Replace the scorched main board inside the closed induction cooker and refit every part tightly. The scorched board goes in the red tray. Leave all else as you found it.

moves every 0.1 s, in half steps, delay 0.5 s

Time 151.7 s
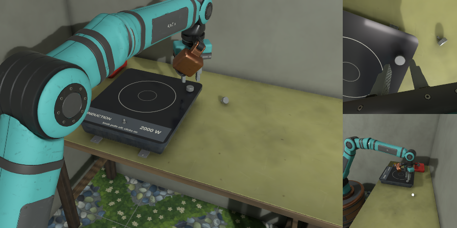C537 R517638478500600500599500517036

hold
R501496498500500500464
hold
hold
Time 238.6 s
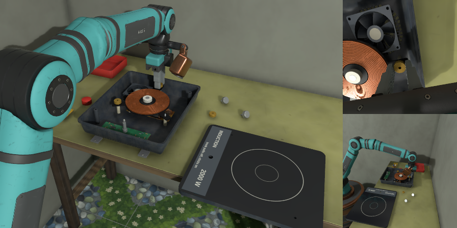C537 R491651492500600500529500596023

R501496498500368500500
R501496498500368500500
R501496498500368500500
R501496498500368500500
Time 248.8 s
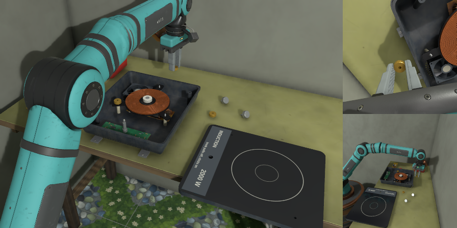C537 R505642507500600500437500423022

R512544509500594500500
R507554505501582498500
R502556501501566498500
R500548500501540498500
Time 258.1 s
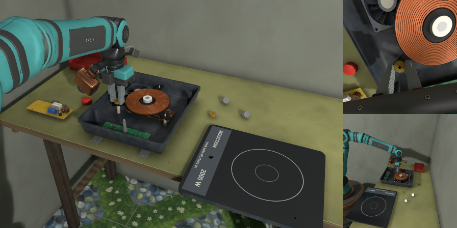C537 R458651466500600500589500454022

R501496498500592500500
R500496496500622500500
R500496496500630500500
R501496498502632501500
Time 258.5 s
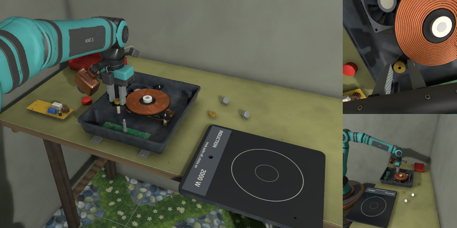C537 R459652466500600500589500454031

R501498498502630501500
R501498498502630501500
R499498497500630500500
R499496497500632500500
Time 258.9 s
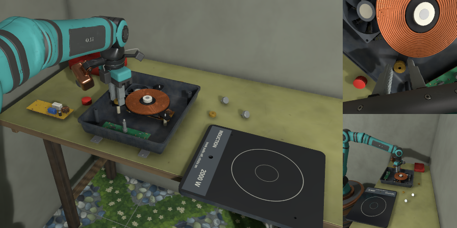C537 R459651466500600500560499420031

R499496497500632500500
R501496498503632499500
R501496498501630498500
R499498497501630498500
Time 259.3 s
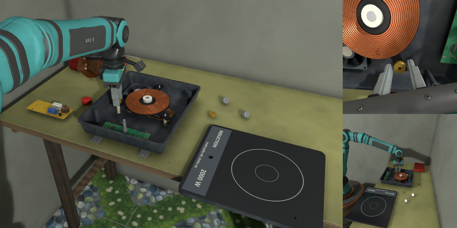C537 R459652466500600500483500401031

R499498497500630500500
R499498497502632501500
R501496496500632500500
R501496496500632500500
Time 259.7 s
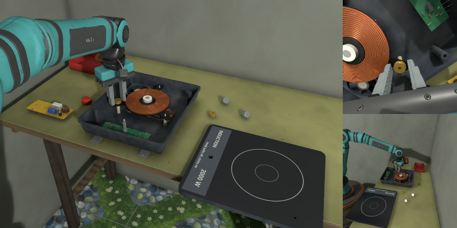C537 R459651466500600500411500454031

R501496498500630500500
R499496497501630498500
R499498497501630498500
R499498497500632500500
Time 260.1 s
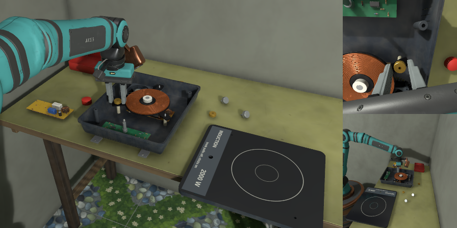C537 R459652466500600500403500523031

R501498498500632500500
R501496498500632500500
R501496498500626500469
R499496497500590500500
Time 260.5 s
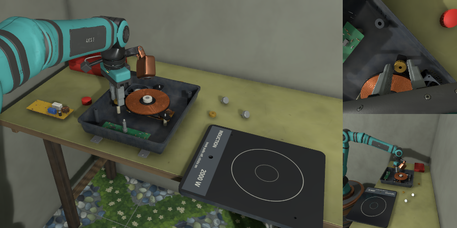C537 R459651466500600500459500591031

R499498497500546500500
hold
R499498497499496502500
R501498498499458502500
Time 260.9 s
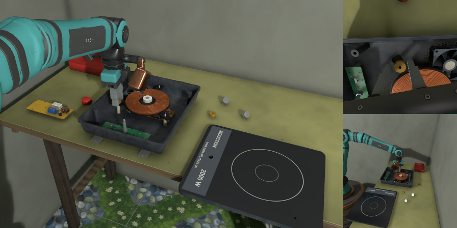C537 R459651466500600500539500592031

R501498498500414500500
R501498498500382500500
R499498497500372500500
R499498497500370500500
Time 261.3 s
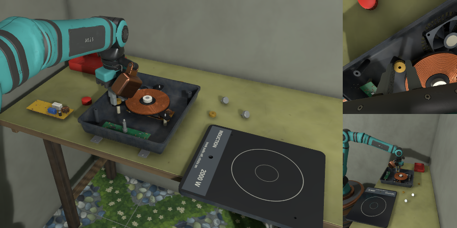C537 R459651466501600500565500576022

R500498496500370500500
R500498496500368500500
R500498496500368500500
R500498496500368500500
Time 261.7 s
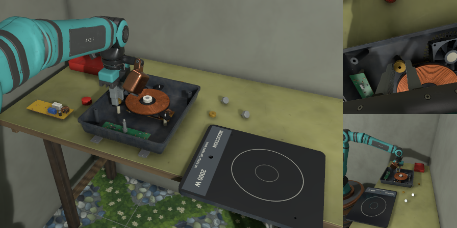C537 R459651466500600500518500598022

R500498496500370500500
R500498496500370500500
R500498496501370498500
R500498496501368498500
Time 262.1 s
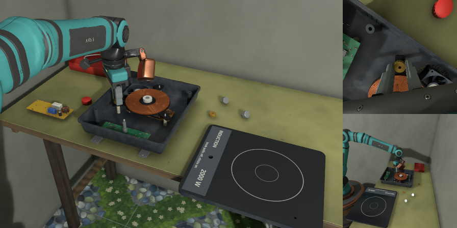C537 R459651467500600500441500581022

R500498496500368500500
R501498496498368499500
R501498496498370499500
R501498496500370500500
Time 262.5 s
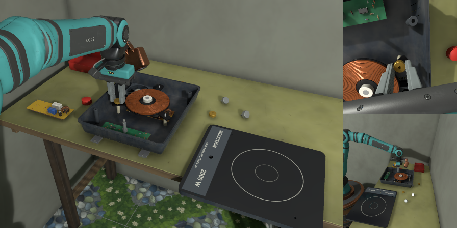C537 R459651467500600500403500522022

R501498496500368500500
R501498496500368500500
R501498496500368500500
R501498496500370500500
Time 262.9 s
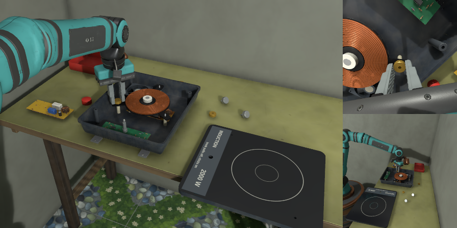C537 R458651467500600500417500444022

R501498496500370500500
R501498496500370500500
R501498496500370500500
R501498496500400500500
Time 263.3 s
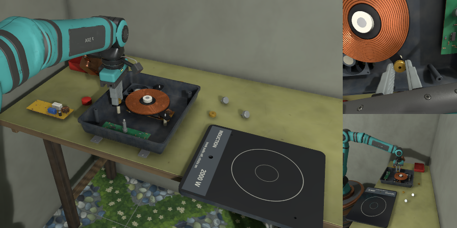C537 R458651466500600500494500400022

R501498496500444500500
hold
hold
hold
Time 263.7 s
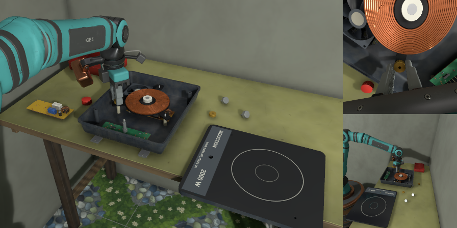C537 R458651466500600500561500420022

R501498498500502500510
R501498498500502500508
hold
hold
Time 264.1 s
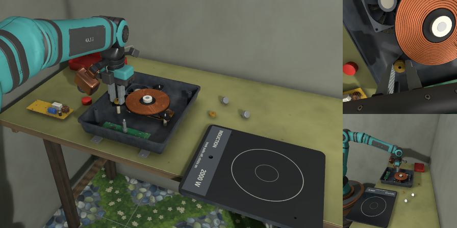C537 R458651466500600500589500455022

R501496498500514500500
R501496498500554500500
R501496498500596500500
R499496497501622498500
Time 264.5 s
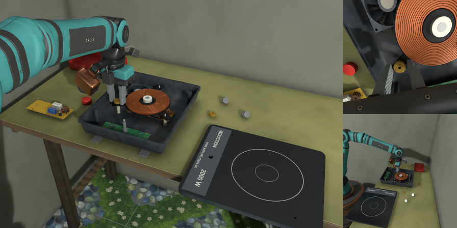C537 R459651466500600500589500454030

R499496497501630498500
R500496496500632500500
R501498496502632501500
R501498496502630501500
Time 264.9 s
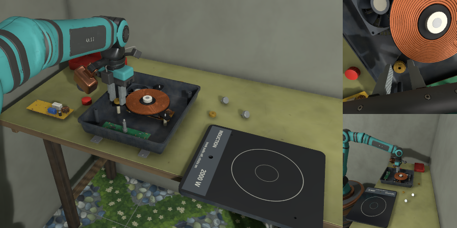C537 R459651466500600500573500432030

R501498498503630499500
R499496497500630500500
R499496497500632500500
R499496497500632500500
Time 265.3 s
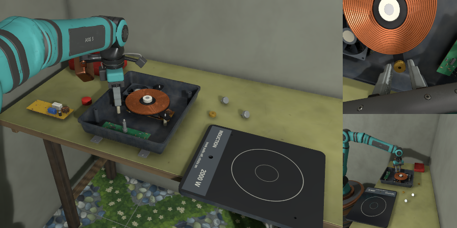C537 R459651466500600499501499400030

R501496498501632498500
R501496498501630498500
R501498498503630499500
R499498497502630501500
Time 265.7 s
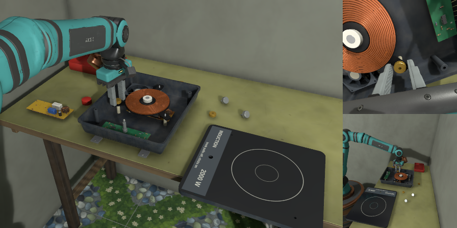C537 R459651466500600499428499431030

R499498497500632500500
R499496497500632500500
R501498498500632500500
R499496497501630498500
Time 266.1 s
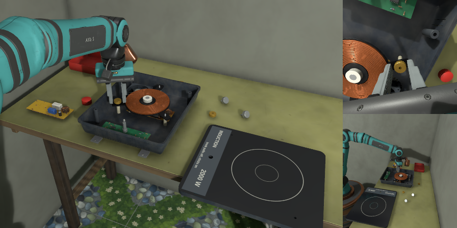C537 R459651466500600500400500505030

R501496498500630500500
R499496497500630500500
R501498498500632500500
R499498497500632500500
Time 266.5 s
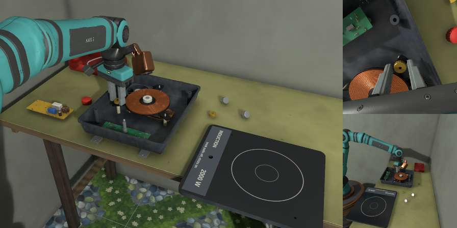C537 R459651466500600500436500577030

R499498497500624500469
R501496498500586500500
R501496496
hold
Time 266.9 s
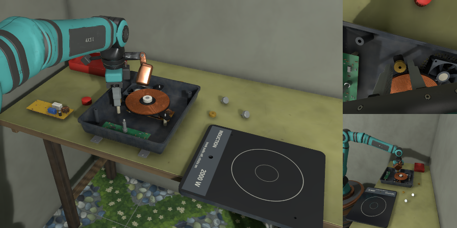C537 R459651466500600500511500599030

R501496496500494500500
R501496496500454500500
R501496496500412500500
R501496496500380500500
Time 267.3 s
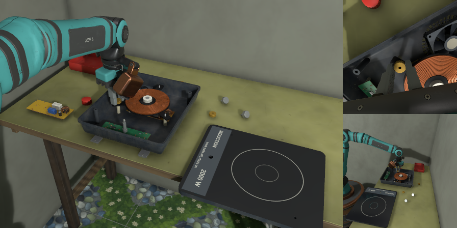C537 R459651466500600500563500578022

R501496496500370500500
R500496496500366500500
R500496496500366500500
R500496496501366498500
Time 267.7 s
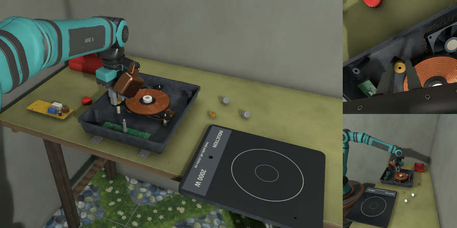C537 R459651466500600500553500585022

R501496496501366498500
R501496496500366500500
R501496496500366500500
R501496496500368500500
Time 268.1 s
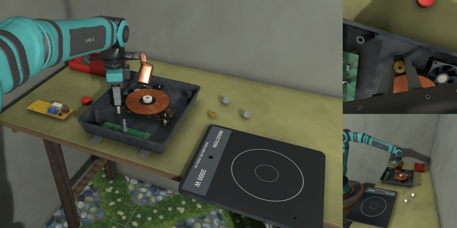C537 R459651466500600500467500594022

R501496496500368500500
R501496496500366500500
R501496496500366500500
R501496496500366500500
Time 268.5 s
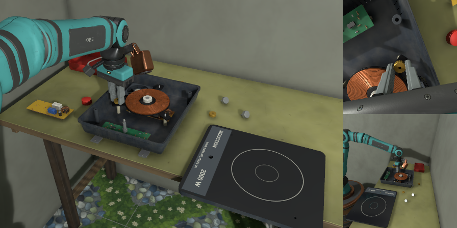C537 R458651466500600500409500540022

R501496496500366500500
R501496496500366500500
R501496496500366500500
R501496496500368500500
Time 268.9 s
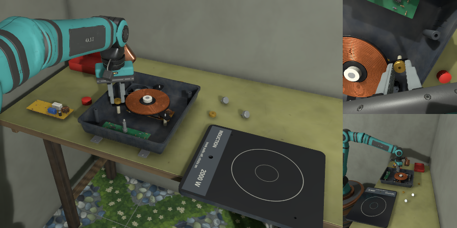C537 R458651466500600500408500461022

R501496496500368500500
R501496496500368500500
R501496496501366498500
R501496496501366498500
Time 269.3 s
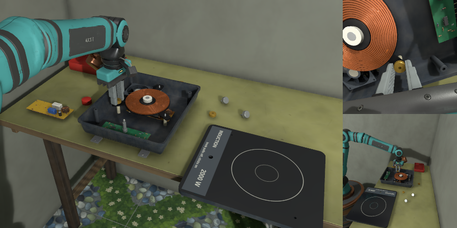C537 R458651466500600500456500410022

R501496496499368497500
R501496496498404499500
R501496496498448499500
hold
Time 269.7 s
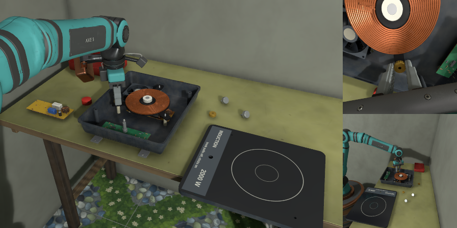C537 R459651466500600500544500410022

hold
hold
R501496496500498500510
R501496496500498500509
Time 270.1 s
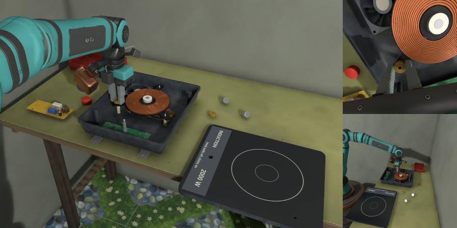C537 R458651466500600500587500451022

hold
hold
R499498497501516498500
R499498497500558500500
R499496497500600500500
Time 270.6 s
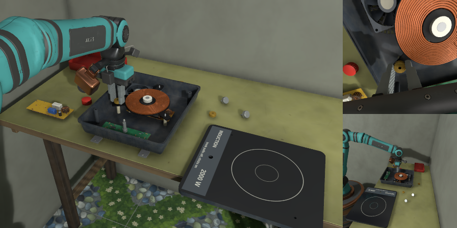C537 R459651466500600500589500454030

R501496498500624500500
R501496498500630500500
R499498497500632500500
R499498497500632500500
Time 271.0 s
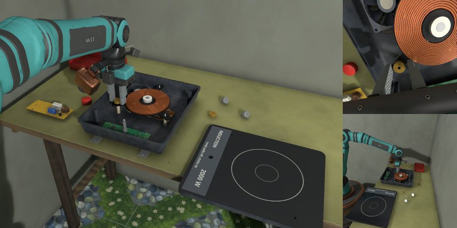C537 R459651466500600500586500449031

R501498498500632500500
R501496498503630499500
R501496498503630499500
R499496497503630499500
